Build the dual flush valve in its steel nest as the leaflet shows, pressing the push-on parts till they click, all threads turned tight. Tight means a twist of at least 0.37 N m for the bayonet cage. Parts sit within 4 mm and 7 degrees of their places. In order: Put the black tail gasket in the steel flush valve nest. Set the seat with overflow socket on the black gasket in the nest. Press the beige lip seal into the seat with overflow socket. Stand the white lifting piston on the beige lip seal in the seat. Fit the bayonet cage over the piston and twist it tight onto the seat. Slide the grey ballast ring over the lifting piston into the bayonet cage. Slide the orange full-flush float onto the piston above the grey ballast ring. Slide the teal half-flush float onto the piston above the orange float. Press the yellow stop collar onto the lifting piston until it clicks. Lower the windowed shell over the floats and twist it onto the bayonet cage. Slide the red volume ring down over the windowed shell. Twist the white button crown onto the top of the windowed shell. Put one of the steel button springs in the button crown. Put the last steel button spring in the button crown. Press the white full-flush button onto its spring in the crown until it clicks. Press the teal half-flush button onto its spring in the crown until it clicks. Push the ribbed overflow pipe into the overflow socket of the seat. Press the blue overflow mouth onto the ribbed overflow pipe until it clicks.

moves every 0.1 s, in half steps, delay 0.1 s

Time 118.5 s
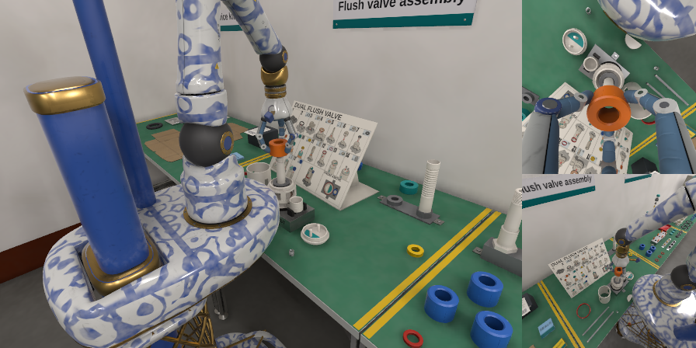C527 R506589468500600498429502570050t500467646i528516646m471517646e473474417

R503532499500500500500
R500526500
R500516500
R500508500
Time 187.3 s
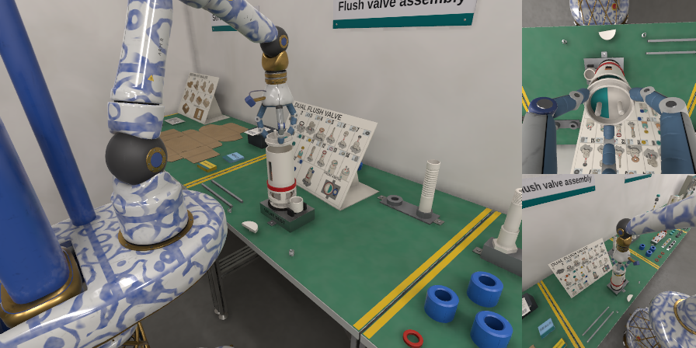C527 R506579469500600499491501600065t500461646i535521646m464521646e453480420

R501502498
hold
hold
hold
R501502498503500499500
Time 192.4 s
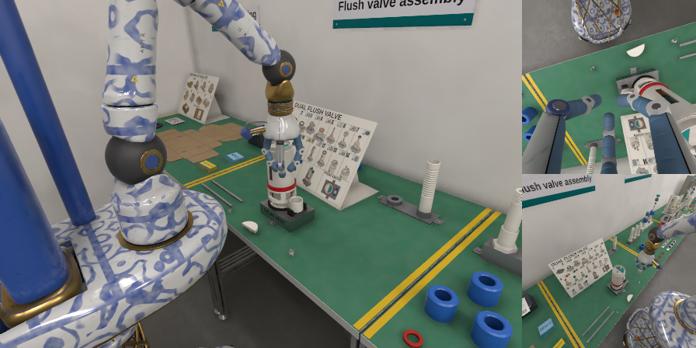C527 R507592430499600502518498598026t500479646i518510645m482510645e452476406

R507612452498528499500t500507498i492495497m508495497e577536553
R505616467498524499500t500489506i512508507m488508507
R504616478498520499500t500493503
R502602487m491505504
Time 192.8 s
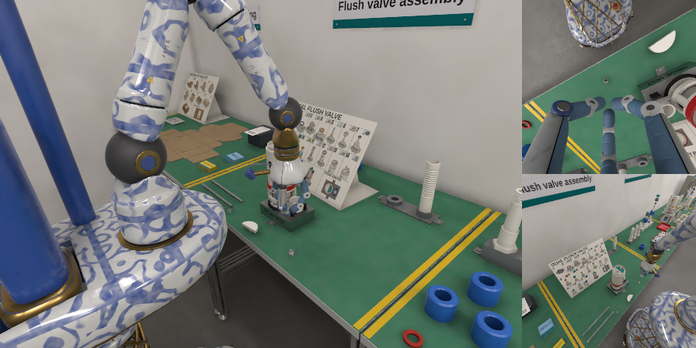C527 R509616420499600500538500593010t500485644i510506643m490506643e468484416

R501580494501504498500
R498554499
R499534502
R499518502
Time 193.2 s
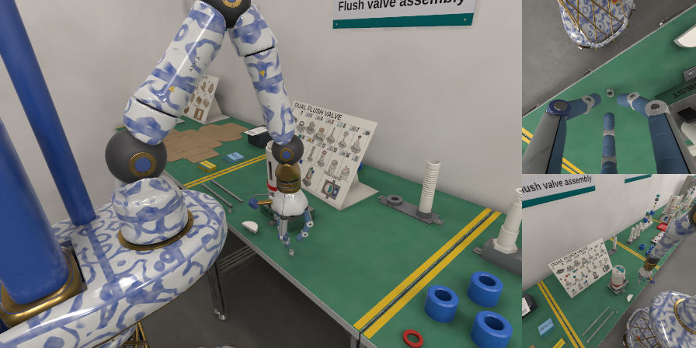C527 R509634418500600500543500590027t500478647i519511647m481511647e484494418

R500508500
R500502500
hold
hold
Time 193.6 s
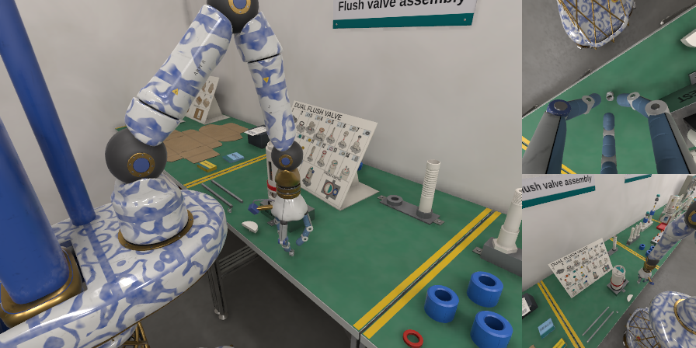C527 R509636418500600500542500591028t500478647i519511647m481511647e486496417

hold
R503506504
R505514504
R505524504
R502532501
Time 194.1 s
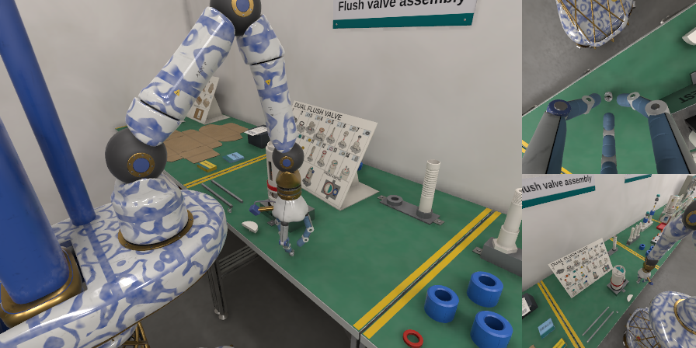C527 R510638419500600500542500591028t500478647i519511647m481511647e488497417

R500530500
R500522500
R500514500
R500508500
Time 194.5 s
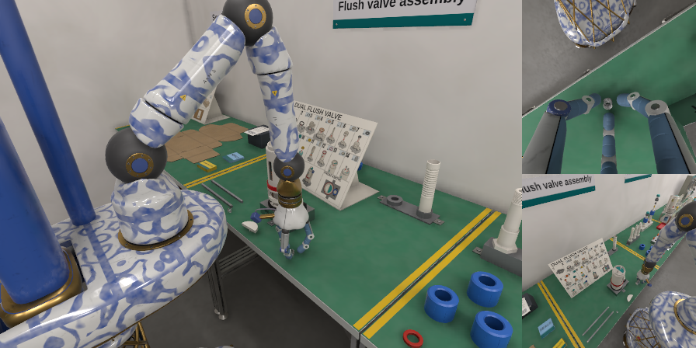C527 R510644419500600500543500591028t500478647i519511647m481511647e493502417

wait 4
Rm499501500
hold
Ri501500500
hold
Rt500503500i498498500m502499500
Rt500505500i496497500m504498500
hold
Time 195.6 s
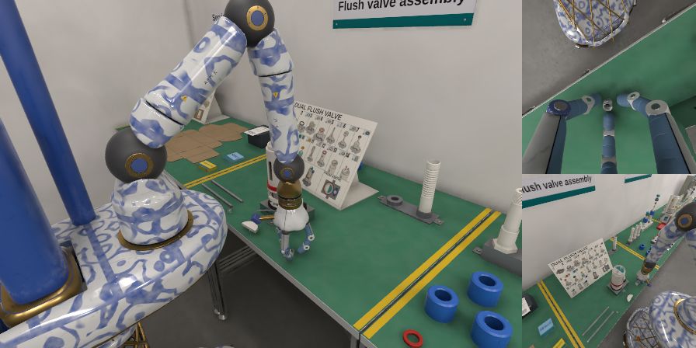C527 R510645419500600500542500591028t500478647i519511646m481511646e494503417

Rt500506500i496498500m504498500
Rt500506500i496498500m504498500
Rt500506499i496498500m504498500
Rt500507499i496498500m504497500
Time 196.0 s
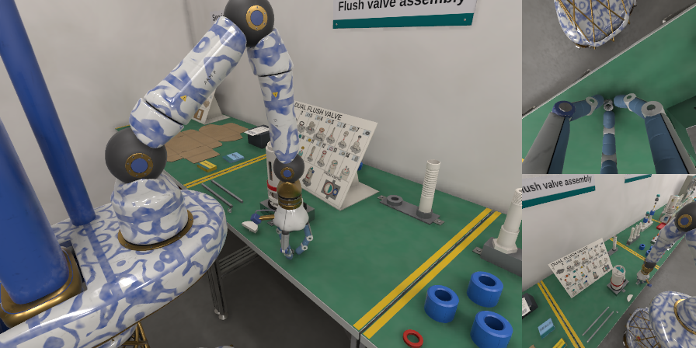C527 R510645419500600500543500591017t500483647i514508647m486509647e493503417

Rt500506500i496497500m504497500
Rt500501500i499500500m501499500
Rt500503498i494497497m505497497
Rt500506496i490495494m509495494
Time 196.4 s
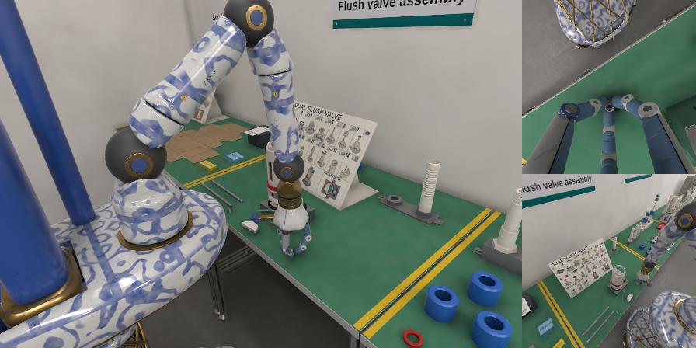C527 R510644419500600500542500591011t500488648i512507647m488507647e493503417

Rt500509495i488494493m511494493
Rm510495494
Rt500508496
Ri489494494m509496495
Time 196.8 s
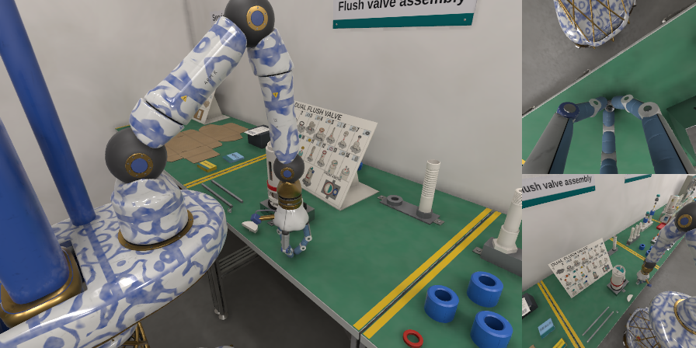C527 R510645419500600500542500591009t500488646i511506646m489506646e494503417

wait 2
R500494500
R500484500
R500468500499498502500
R500454500
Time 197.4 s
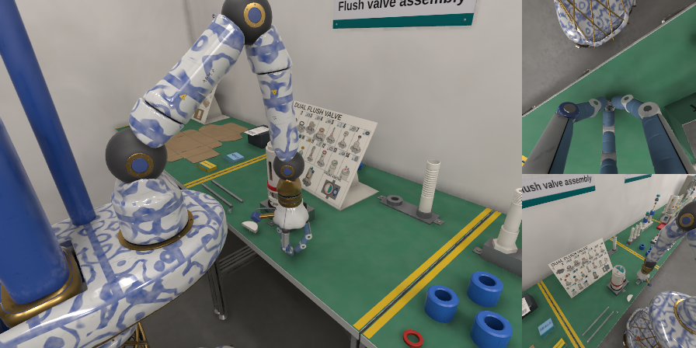C527 R510642419500600500542500591009t500488646i511506646m489506646e492502417

R502434501498496499500
R503416504498492499500
R501400507500488500500
R503388512500486500500m510497496
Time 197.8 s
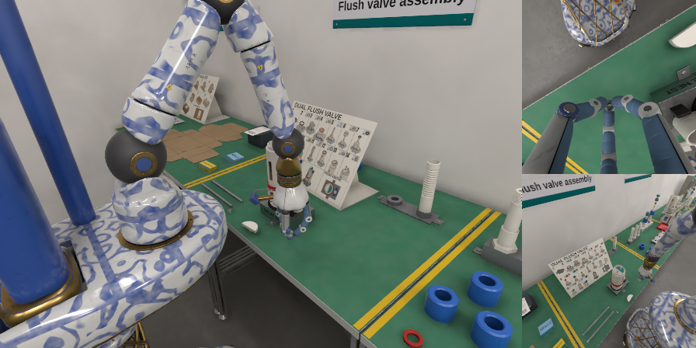C527 R510627419500600500538500592009t500488646i511506646m489506646e480492418

R502382523500484500500
R503384535499482502500
R501390549499482502500
R501398563500482500500
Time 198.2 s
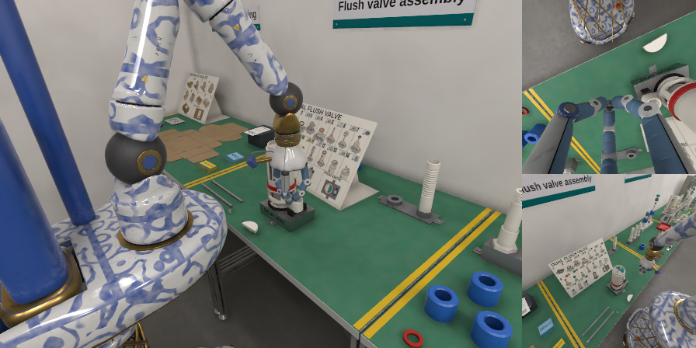C527 R510603425500600500527500596009t500489646i511506646m489507646e461480412

R497406576500480500500
R494416586499480502500
R491428598499482502500
R487438605500484500500
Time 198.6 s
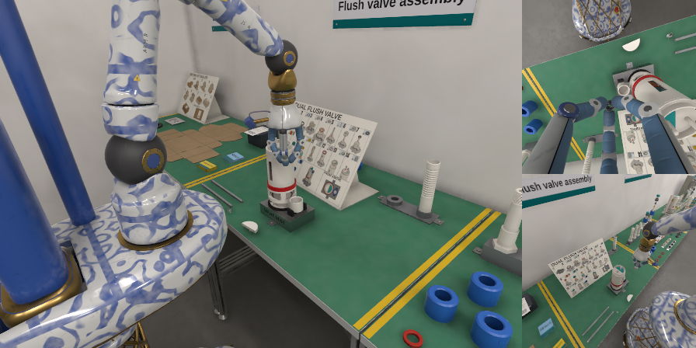C527 R509583441500600500513500599009t500489646i511506646m489507646e451476408

R485448610502484501500
R482458611502486501500
R484478597502490501500e503514548
R486498575e503516544
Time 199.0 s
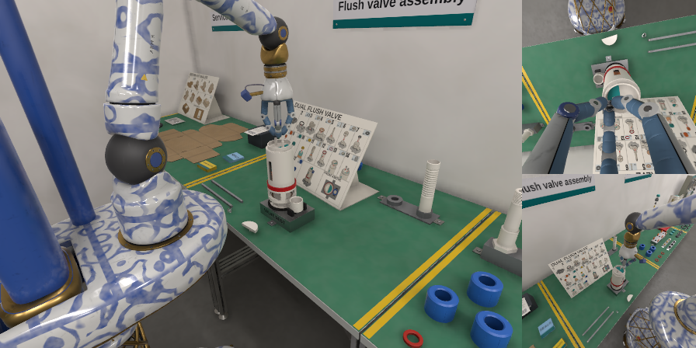C527 R505573463500600500503500600009t500489646i511506646m489507646e450478413

R492512545
R497520516
R500516504
R499510502
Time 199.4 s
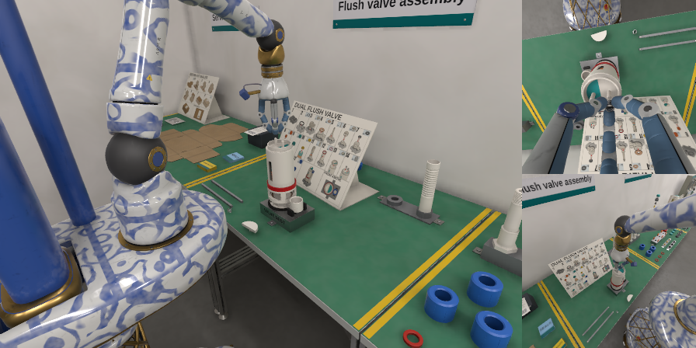C527 R504576472500600500502500600009t500489646i511506646m489507646e451480420

hold
hold
hold
R501500498
R500502496501500498500
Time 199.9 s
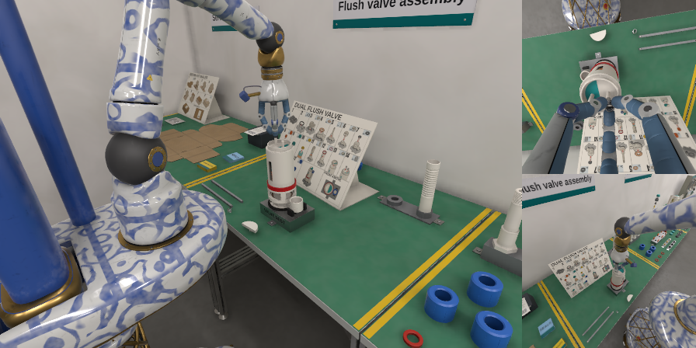C527 R504576472500600500502500600009t500489646i511506646m489507646e451480421

R499506497
R498508499
R500512500
R501512498
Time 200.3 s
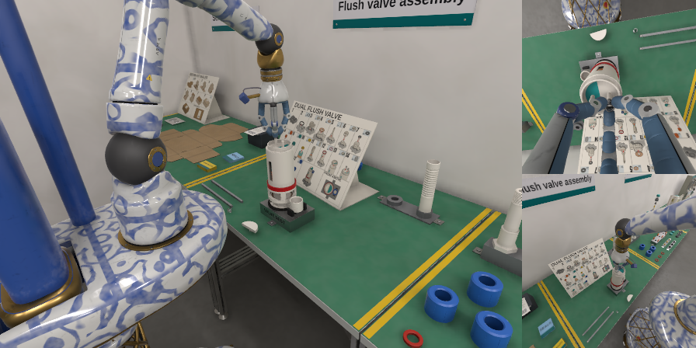C527 R504578471501600501502499600009t500489646i511506646m489507646e451480420

R501510498
R500508500
hold
R500502500
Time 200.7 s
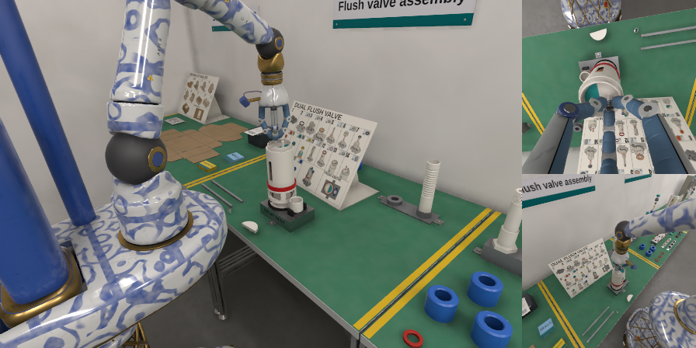C527 R504580471501600501502499600009t500489646i511506646m489507646e452481421

hold
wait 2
R500502500
R500506500
R500508500
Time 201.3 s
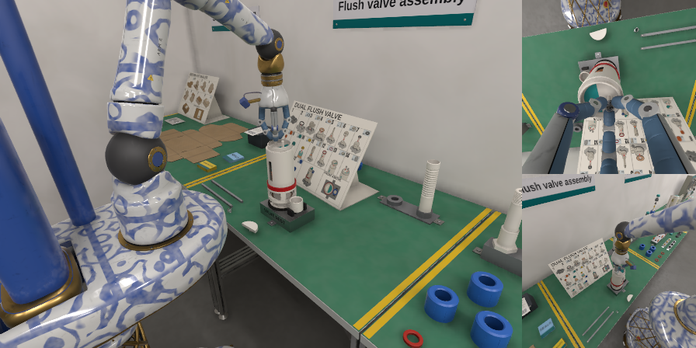C527 R504581471501600501502499600009t500489646i511506646m489507646e452481421

R500508500
hold
R500504500
hold
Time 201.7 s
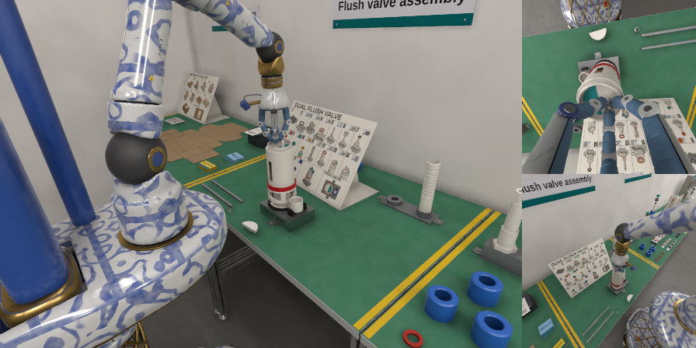C527 R504582471501600501502499600009t500489646i511506646m489507646e452481422

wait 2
Rt500504498i494497497m505498497
Rt500501500i499500500m501500500
Rt500499500i501500500m499501500
Rt500498500i501501500m499501500
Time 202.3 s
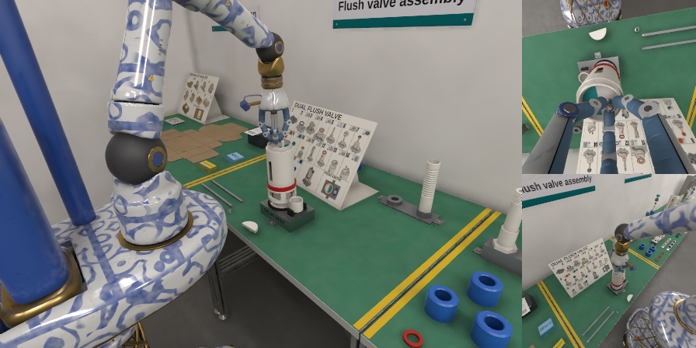C527 R504582471501600501502499600010t500488646i512507647m489507646e452481422

Rt500497499i502501499m498501499
Rt500497500m498501500
Rt500498500m498501500
Rt500498500
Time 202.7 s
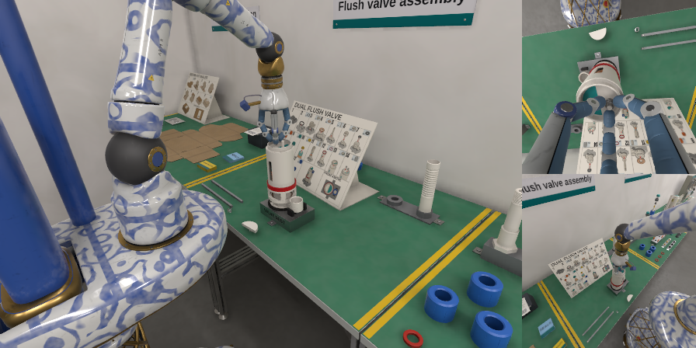C527 R504582471501600501502499600015t500485646i514508646m487508646e452481422

hold
Rt500499500
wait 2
R500496500t500495500i504503500m495502500
R500490500
R500480500
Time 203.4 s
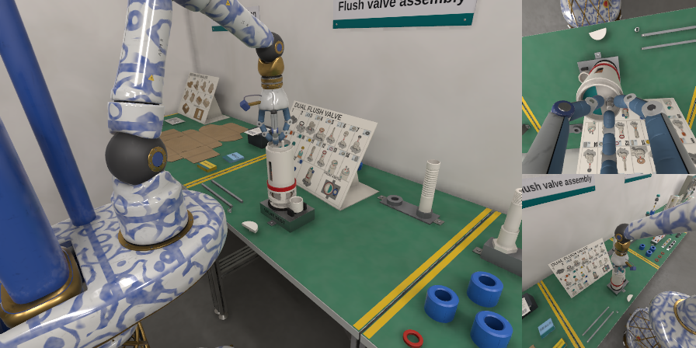C527 R504582471501600501502499600019t500482646i515509646m485509646e452481422

R497472501
R478464505
R453464511
R418490514
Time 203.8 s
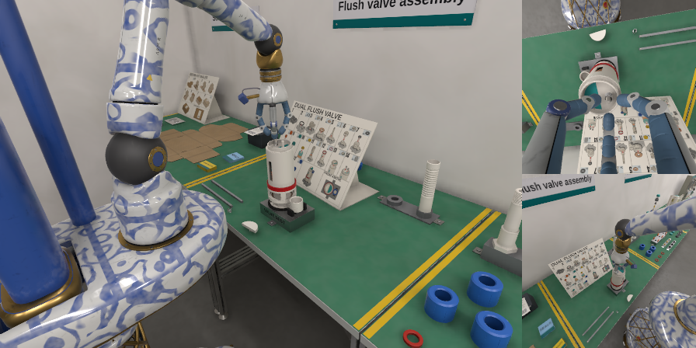C527 R502576472501600501502499600027t500478646i518511646m481511646e450480419

R395524516
R389556513
R398576509
R412592504
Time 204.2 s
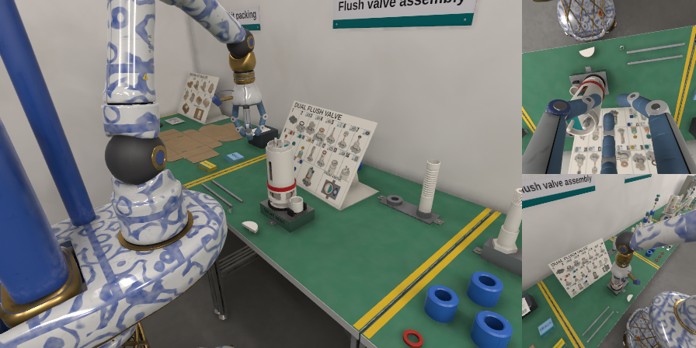C527 R482580475501600501502499600027t500478646i518511646m481511646e444477416

R425602504499500502500
R441612503
R453620500
R470624499
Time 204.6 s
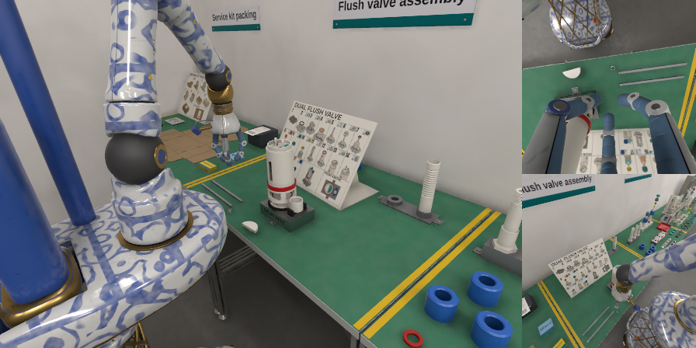C527 R466602476501600500502500600028t500478646i519511646m481511646e443481426

R481620498
R492604498
R498584499
R500558500
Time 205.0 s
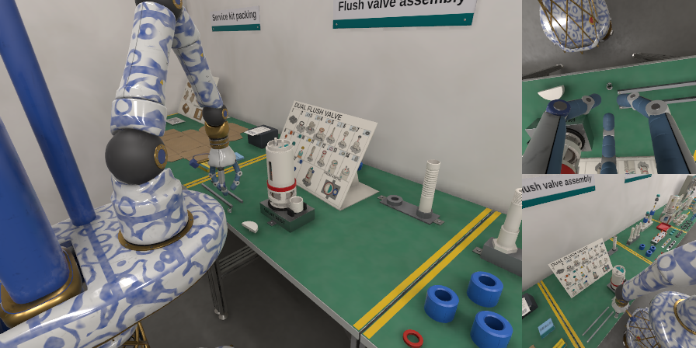C527 R461627476500600500502500600028t500478646i519511646m481511646e446492443

R501536498
R501518498
R500508500
hold
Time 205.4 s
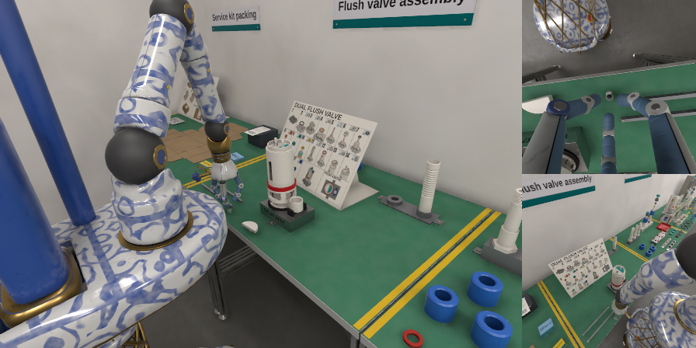C527 R461636476500600500502500600028t500478646i519511646m481511646e449498449

hold
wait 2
R502506501
R504514502499500502500
R502524501
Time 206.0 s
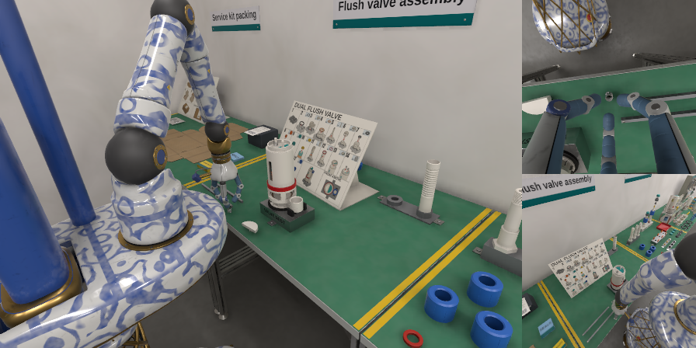C527 R461637476500600500502500600028t500478646i519511646m481511646e450499450

R500530500
R499528502
R500520500
R500512500
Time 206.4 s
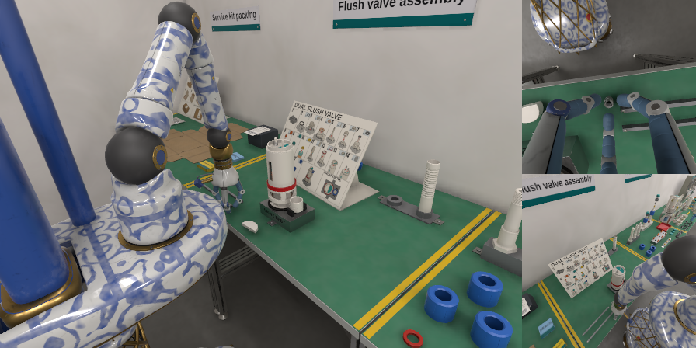C527 R461643477499600500502500600028t500478646i519511646m481511646e452503453

R500508500
hold
R501500498
hold
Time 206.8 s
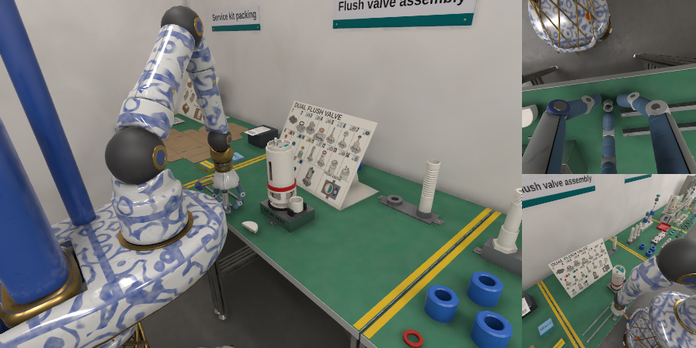C527 R461645477499600500502500600027t500478646i519511646m481510646e452505455

hold
Rt500502501i499499501m501499501
Rt500504500i497498500m503498500
Rt500504500m504498500
Rt500505500i496497500m505498500
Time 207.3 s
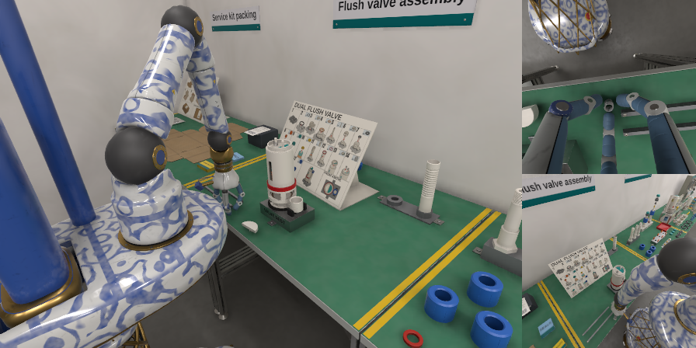C527 R461644477499600500502500600024t500481647i517510647m482510647e453505455

Rt500505500i496497500m504498500
Rt500505500i496498500m504498500
Rt500505500i496498500m505497500
Rt500505500i496498500
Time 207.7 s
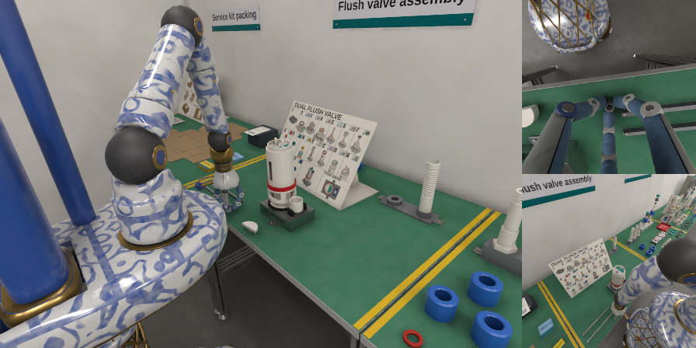C527 R461644477500600500502500600014t500487647i513508647m486508647e452505455

Rt500503500i498499500m505497500
Rt500502499i497498498m504498498
Rt500505497i492495495m508495495
Rt500508495i488493493m511493493
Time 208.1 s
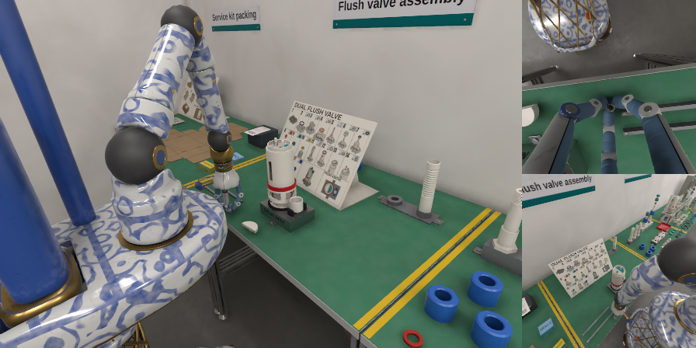C527 R461644477500600500502500600011t500488647i512507647m488507647e452505454

hold
Rm510495495
hold
hold
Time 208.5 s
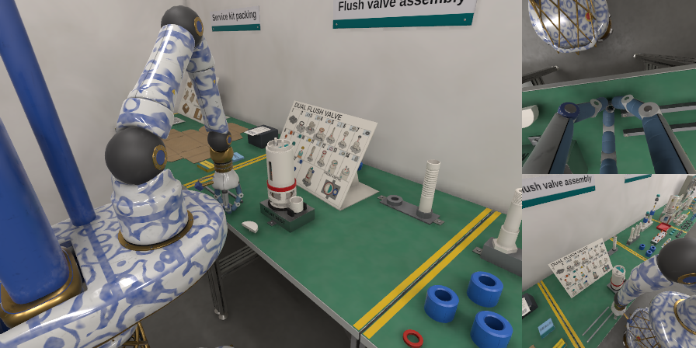C527 R461645476499600500502500600009t500489646i511507646m488506646e453505455

R500492500
R500480500
R500464500
R500450500e475464474
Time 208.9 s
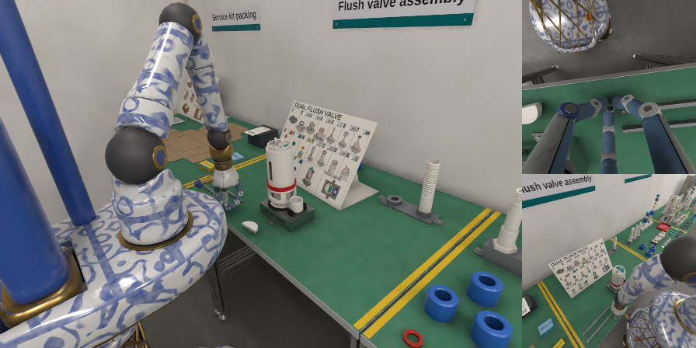C527 R461642476499600500502500600009t500489646i511507646m488506646e452503453

R502428501498506499500e466450459
R502408501498514499500e463440442
R509388500500528500500
R515374501500540500500
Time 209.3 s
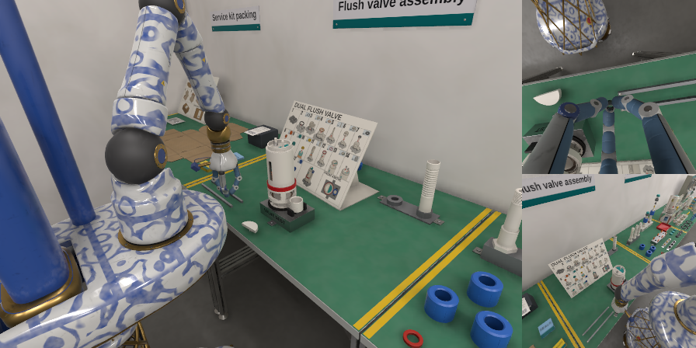C527 R461625476500600500509500600009t500489646i511507646m489506646e446493444

R528370498498548499500i489493494m511496495
R539372497498554499500
R556378494498560499500
R571386492498562499500
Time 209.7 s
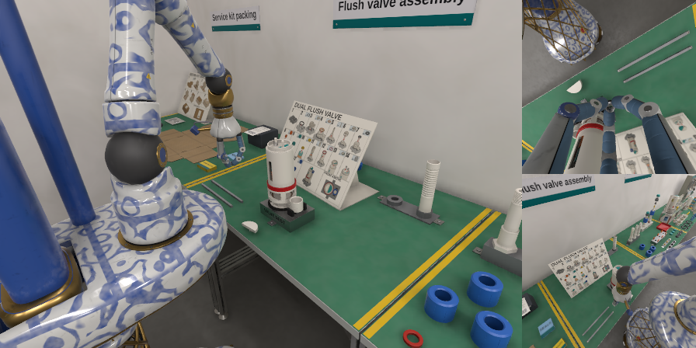C527 R468598476500600500544500590009t500489646i512506646m489507646e440481426

R586400488498560499500
R599412483498556499500
R613430477498550499500
R619448473500544500500
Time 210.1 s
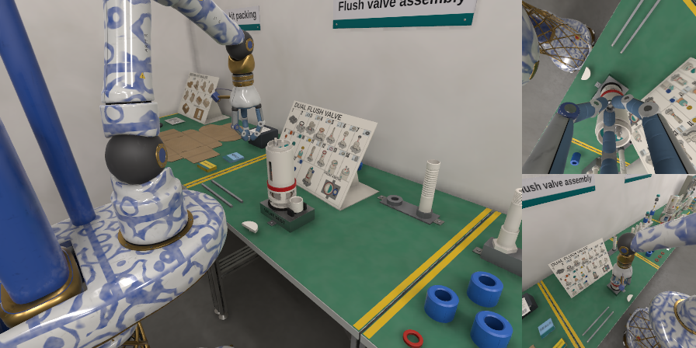C527 R487577472499600500576500564009t500489646i512506646m489507646e442477417

R605476471501530498500
R582498473499516497500
R550512480
R523520489
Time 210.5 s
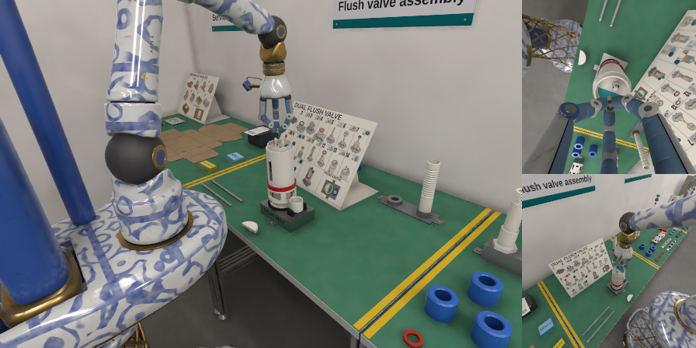C527 R506573467500600500587500549009t500489646i512506646m489507646e448479420

R506518496
hold
R500504500
hold
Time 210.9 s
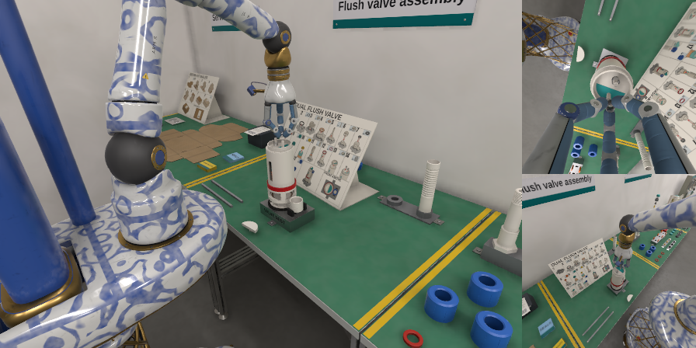C527 R508576466500600500587500549009t500489646i512506646m489507646e449480422

R500500500
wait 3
R501500498i488494493m509495494
R502502496
R502506496
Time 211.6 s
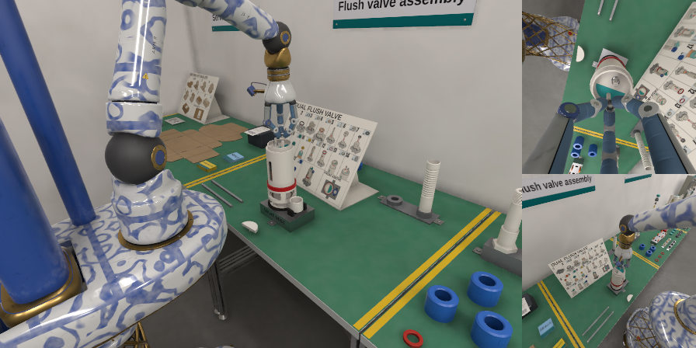C527 R508577466500600500587500549009t500489646i512506646m489507646e449480422

R501508498
R501510498
R499512497
R498512499
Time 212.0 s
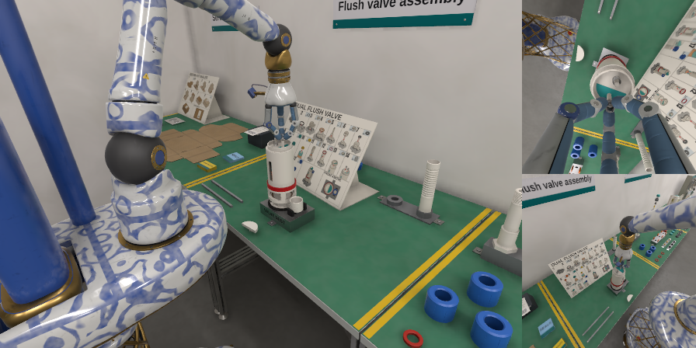C527 R508578465500600500587500549009t500489646i511507646m489507646e450480422

R500508500
R500504500
R500502500
hold
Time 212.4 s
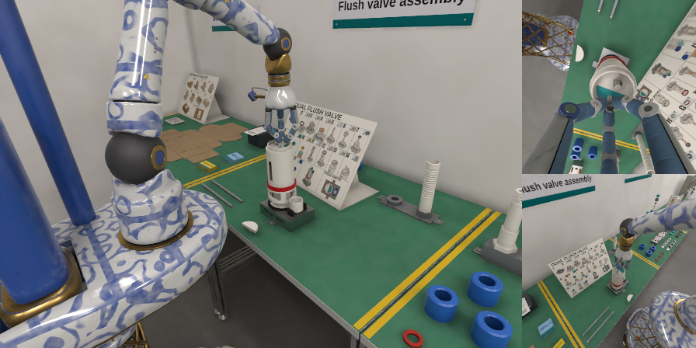C527 R508580465500600500587500549009t500489646i511507646m489507646e450481423

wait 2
R500502500
R500506500t501507497m509496496
R501508498
R501506498
